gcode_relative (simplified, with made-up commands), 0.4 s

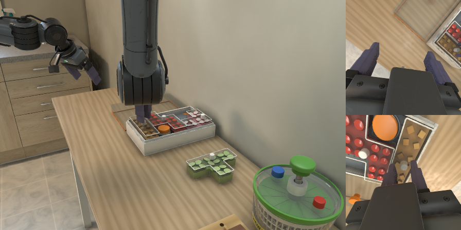R 334 -3 105, 0 0 -100, -100 -1 0, 30. L 289 221 225, 50 0 -87, 0 -100 0, 94. Base. Camera -393 -587 575, 76 48 -45, 54 -84 0

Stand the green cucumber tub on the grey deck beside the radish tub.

T1 G91 G1 X-4.0 Y-79.3 Z18.4 A0.2 B0.2 C12.6 S29.9
